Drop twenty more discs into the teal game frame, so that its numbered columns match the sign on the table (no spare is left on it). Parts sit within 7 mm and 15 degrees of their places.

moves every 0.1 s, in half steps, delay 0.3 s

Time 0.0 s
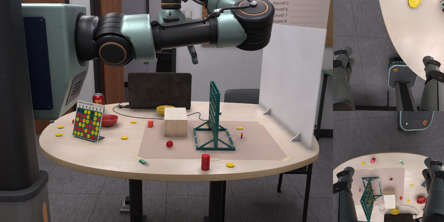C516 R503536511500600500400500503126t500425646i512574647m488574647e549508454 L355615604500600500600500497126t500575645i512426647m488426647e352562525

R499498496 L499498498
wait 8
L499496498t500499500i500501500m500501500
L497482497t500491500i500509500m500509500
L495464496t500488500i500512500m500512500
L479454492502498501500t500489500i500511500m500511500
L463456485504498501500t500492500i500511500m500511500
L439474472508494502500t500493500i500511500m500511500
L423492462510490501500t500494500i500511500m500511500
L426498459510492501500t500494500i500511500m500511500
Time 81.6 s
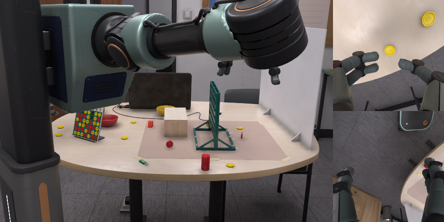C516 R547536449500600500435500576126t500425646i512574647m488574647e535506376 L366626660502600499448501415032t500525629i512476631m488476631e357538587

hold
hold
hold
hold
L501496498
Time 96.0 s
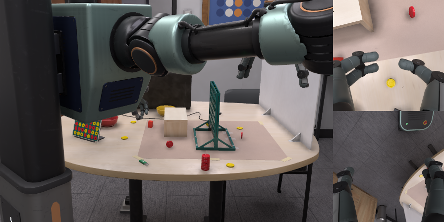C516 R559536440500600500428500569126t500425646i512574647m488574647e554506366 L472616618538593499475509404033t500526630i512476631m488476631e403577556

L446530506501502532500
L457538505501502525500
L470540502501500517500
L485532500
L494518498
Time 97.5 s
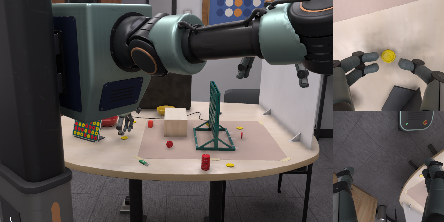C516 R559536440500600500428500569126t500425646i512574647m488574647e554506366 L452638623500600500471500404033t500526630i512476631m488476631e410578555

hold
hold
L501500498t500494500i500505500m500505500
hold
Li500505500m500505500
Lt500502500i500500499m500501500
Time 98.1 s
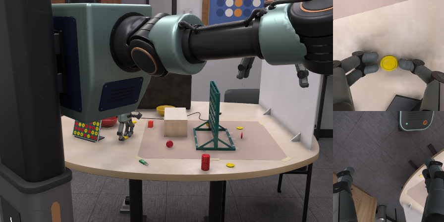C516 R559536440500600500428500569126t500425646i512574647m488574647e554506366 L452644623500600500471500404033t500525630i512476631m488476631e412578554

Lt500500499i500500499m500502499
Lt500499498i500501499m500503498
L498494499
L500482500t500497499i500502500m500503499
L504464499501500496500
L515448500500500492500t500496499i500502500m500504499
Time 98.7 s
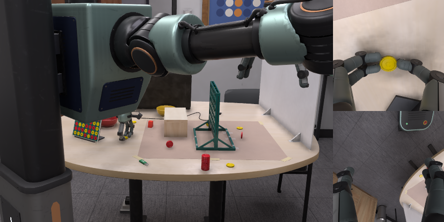C516 R559536440500600500428500569126t500425646i512574647m488574647e554506366 L452644623500600500471500404025t500522629i512481630m488479630e412578554

L532436499500500484500i500502500
L555430495499500473500t500495498i500502499m500506498
L569434490500500465500i500502499
L578440489499500460500
L581446485499498460500
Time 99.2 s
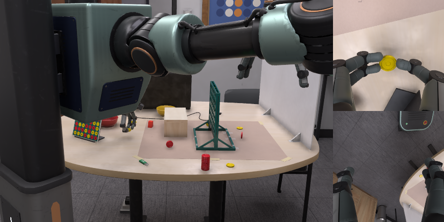C516 R559536440500600500428500569126t500425646i512574647m488574647e554506366 L457632623509600500471503404023t500521629i512483630m488479630e410578555

L583446486499498460500
L582446483496498462500
L580444483496498462500
L585442480497498460500
L583442480497498460500
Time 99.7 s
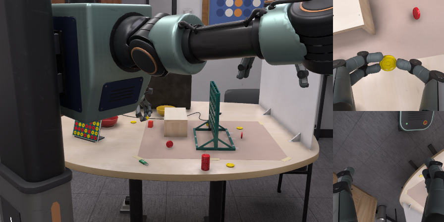C516 R559536440500600500428500569126t500425646i512574647m488574647e554506366 L479617619542591500475511404023t500521630i512483629m488480630e409577556

L580442481496500462500
L578442480496500462500
L580442481497500460500
L578444482499500460500
L578442480499502458500
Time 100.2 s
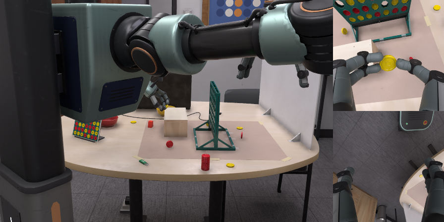C516 R559536440500600500428500569126t500425646i512574647m488574647e554506366 L502602614570571497480516403023t500521630i512483629m488480630e413578555

L576444480501502461500
L576444482501500461500
L576444480501500461500
L577442478499500460500
L579444479499500460500
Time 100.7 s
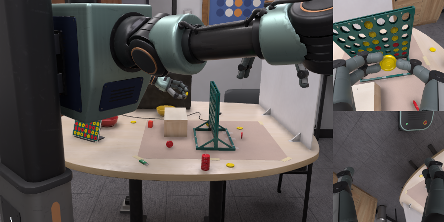C516 R559536440500600500428500569126t500425646i512574647m488574647e554506366 L524586609591542496486521403023t500521630i512483629m488480630e421579552

L577454478498500464500
L574466479497498468500
L561486484498498477500
L543506489499498487500
L523512494500498494500
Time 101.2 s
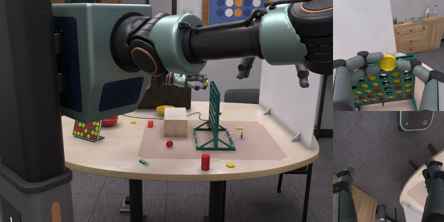C516 R559536440500600500428500569126t500425646i512574647m488574647e554506366 L545572604599509495493522403023t500521630i512483629m488480630e435579547

L507506496
hold
hold
hold
hold
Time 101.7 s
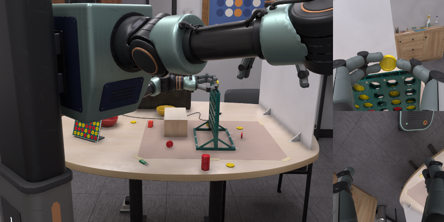C516 R559536440500600500428500569126t500425646i512574647m488574647e554506366 L554573602600500497497522403023t500521630i512483629m488480630e442577544

L498504501501508498500
L495508503499516496500
L495510503
L496508501
L497506497
L497504497
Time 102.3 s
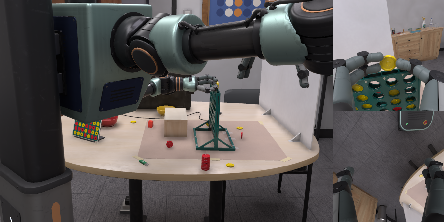C516 R559536440500600500428500569126t500425646i512574647m488574647e554506366 L554574602599498490491522403023t500521630i512483629m488480630e443575547

hold
hold
hold
Lt500497499i500501500m500503500
L498494499t500501500i500501500m500501500
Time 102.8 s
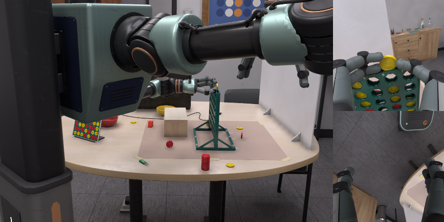C516 R559536440500600500428500569126t500425646i512574647m488574647e554506366 L554576602599498490490522403023t500521630i512483629m488480630e443574547

Lt500502500i500498500m500498500
L496494501t500503500i500497500m500497500
L487490503t500504500i500495500m500496500
L476486506t500502500i500495501m500498500
L459484513501500502500i500496501
L439482524505500505500i500497501
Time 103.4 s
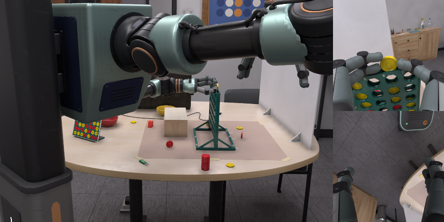C516 R559536440500600500428500569126t500425646i512574647m488574647e554506366 L554576602599498490490522403026t500523630i512482629m488478631e443574548

L418482533506500508500
L402484537507502512500
L394488539510502517500i500499500
L390490536511504520500
L394494530511504522500
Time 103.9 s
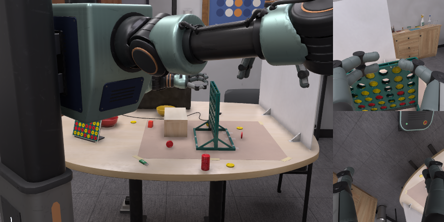C516 R559536440500600500428500569126t500425646i512574647m488574647e554506366 L542572607599502490490524404032t500525630i512477630m488476631e434577550

L390494529509504526500
L392494528511506528500
L394496528510506530500
L392496530510506532500
L392496530510504532500
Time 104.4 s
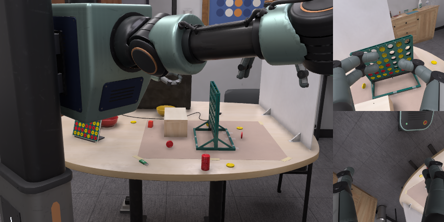C516 R559536440500600500428500569126t500425646i512574647m488574647e554506366 L514571616597522489482530406032t500525630i512476630m488476631e413574559

L398494531508504529500
L397494533508504531500
L394494537506504531500
L397494535505502528500
L397494535505502526500
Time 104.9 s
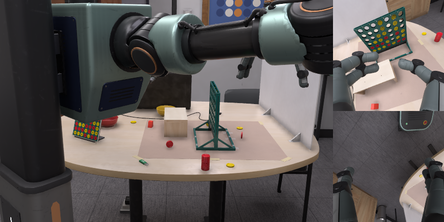C516 R559536440500600500428500569126t500425646i512574647m488574647e554506366 L486571624586549488469532410032t500525630i512476630m488476631e396564566

L397494535505502526500
L397498533503500526500
L396500531501500525500
L393504526499500525500
L394508522500500523500
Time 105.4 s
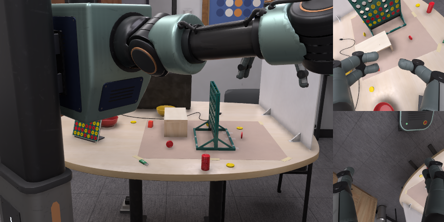C516 R559536440500600500428500569126t500425646i512574647m488574647e554506366 L458570634571570489460527412032t500525630i512476630m488476631e387553571

L395516518500502523500
L394522514499502525500
L395528510497502526500
L399532505497502526500
L401538497495504526500
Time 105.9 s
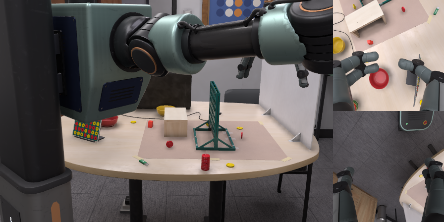C516 R559536440500600500428500569126t500425646i512574647m488574647e554506366 L430573642555583489455518413032t500525630i512476630m488476631e383544573

L401542491495504526500
L402546487495504526500
L403550483494504527500
L405552482494504527500
L407554482499504527500
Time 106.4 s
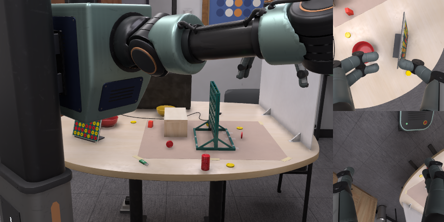C516 R559536440500600500428500569126t500425646i512574647m488574647e554506366 L403583643535592484450504413032t500525630i512476630m488476631e380541573

L407556484503504528500
L411556490507504527500
L423558493516502525500
L437562497521502522500
L465564490520504516500
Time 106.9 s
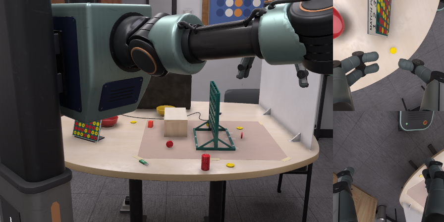C516 R559536440500600500428500569126t500425646i512574647m488574647e554506366 L377597639511598481448489415032t500525630i512476630m488476631e375542571

L501566482517504505500
L522570473513502497500
L530568467508500494500
L528560466504500493500
L522548473502500494500
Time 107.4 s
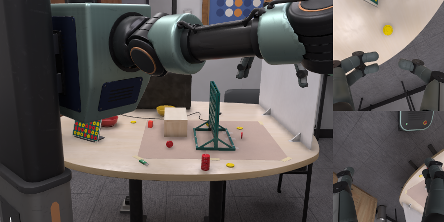C516 R559536440500600500428500569126t500425646i512574647m488574647e554506366 L364614637495600496447494415032t500525630i512476630m488476631e362543562

L515536483501498496500
L507518491
hold
hold
L498502499
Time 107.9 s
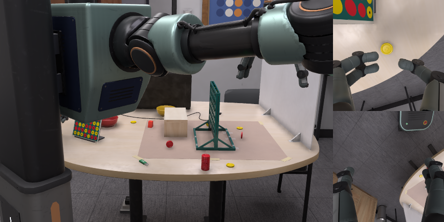C516 R559536440500600500428500569126t500425646i512574647m488574647e554506366 L371629631499600500447499415032t500525630i512476630m488476631e358546557

L499524502501502498500
L503548505
L505556504
L503548503
L500532500500500500500
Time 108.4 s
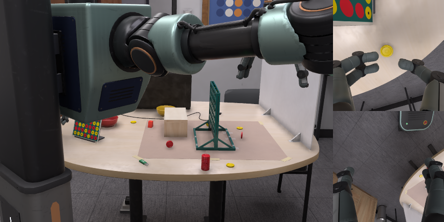C516 R559536440500600500428500569126t500425646i512574647m488574647e554506366 L371632631500600500447500415032t500525630i512476630m488476631e359549556

L501518498
L501508498
hold
L499498498
hold
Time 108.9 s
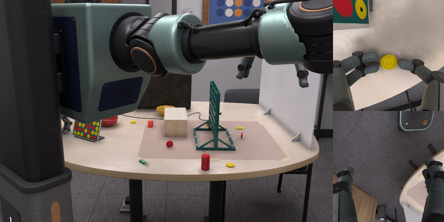C516 R559536440500600500428500569126t500425646i512574647m488574647e554506366 L372643632501600499447500415032t500525630i512476630m488476631e368558557

hold
Lt500495500i500504500m500504500
Li500505500m500505500
L498498499t500495500i500505500m500505500
Lt500502500i500505500m500500499
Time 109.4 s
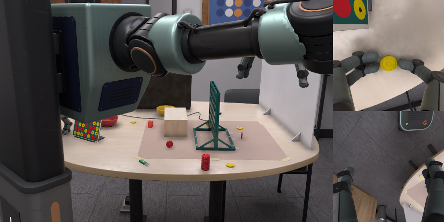C516 R559536440500600500428500569126t500425646i512574647m488574647e554506366 L372644632501600499447500415032t500525630i512476630m488476631e368559557

Lt500500499i500500499m500502499
Lt500498498i500500499m500503498
Lm500503499
L496488499t500497499i500501500m500504499
L491474502t500497499
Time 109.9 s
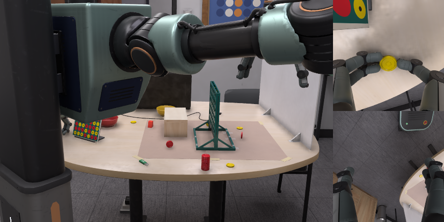C516 R559536440500600500428500569126t500425646i512574647m488574647e554506366 L372644632500600499447500415025t500523630i512482630m488479631e368559557

L485454502499502504500i500502500m500504499
L477436502496504507500t500496498m500505498
L465416500489506511500t500495498i500502499m500506498
L456400500484508514500i500502499
L459394497479506515500
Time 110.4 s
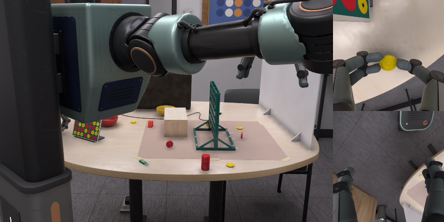C516 R559536440500600500428500569126t500425646i512574647m488574647e554506366 L370637632499600499446498416023t500522629i512483630m488480631e365556557

L465392492476504512500t500494498
L493394490477502502500
L521398491479498494500
L556412499485496485500
L583436507495496480500
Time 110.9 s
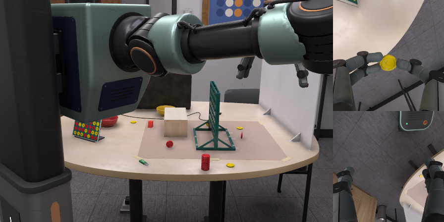C516 R559536440500600500428500569126t500425646i512574647m488574647e554506366 L360612632488598483443479421023t500521630i512483629m488480631e364545562

L598452513502498478500
L603460517507498477500
L603466517509498476500
L604470515509498476500
L607470511509496476500
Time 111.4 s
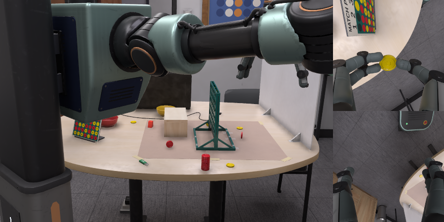C516 R559536440500600499428500569126t500425646i512574647m488574647e554506366 L379593633503597476441483421023t500521630i512483629m488480631e370542568

L606470507509496476500
L605468503507498475500
L608470501508498473500
L605470496508498473500
L608470491506498473500
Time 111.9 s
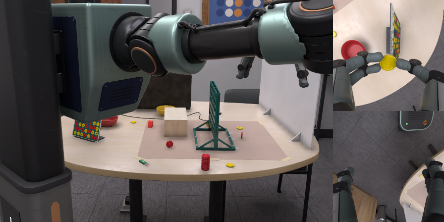C516 R559536440500600499428500569126t500425646i512574647m488574647e554506366 L407585637524596484442501419023t500521630i512483629m488480631e376544570

L605470488504498472500
L604470484502498471500
L606472478502496471500
L605474473500496471500
L604478469499498468500
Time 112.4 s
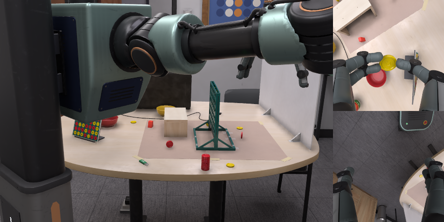C516 R559536440500600500428500569126t500425646i512574647m488574647e554506366 L436578636546588489445519418023t500521630i512483629m488480631e381548571

L600480468499498468500
L603484465497496468500
L602488462495496467500
L603490460491494464500
L603494458491494464500
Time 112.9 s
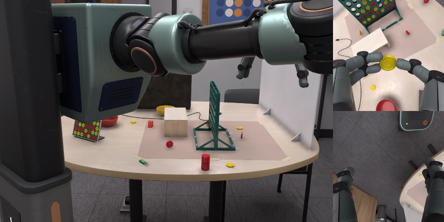C516 R559536440500600500428500569126t500425646i512574647m488574647e554506366 L465572629568573490454531417023t500521630i512483629m488480631e387555569

L601498460491492466500
L605502459487492463500
L603500460487492465500
L602502462486490467500
L602502462488490470500
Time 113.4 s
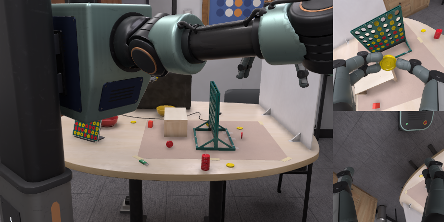C516 R559536440500600500428500569126t500425646i512574647m488574647e554506366 L493570618587548490470536412023t500521630i512483629m488480631e396566564

L603500460488490470500
L603498458487492471500
L604500456488492476500
L600498453489494478500
L599500451491496481500
